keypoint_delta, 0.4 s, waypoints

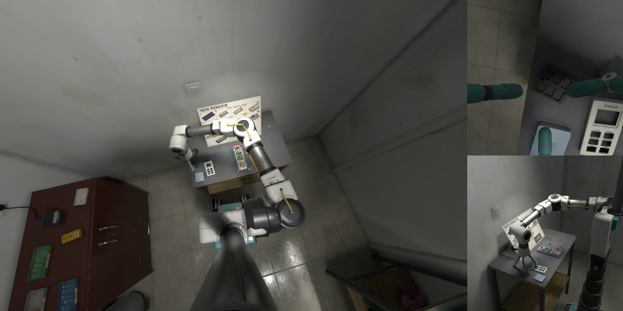R -289 1022 340, 0 100 0, 100 0 -8, 55, tips 0 -34 177, 29 17 176, -29 17 176. Base. Camera 1075, 0 93 36, 100 0 0

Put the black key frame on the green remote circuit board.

R506567505478492502477507503i500500500m500500500 B500500500
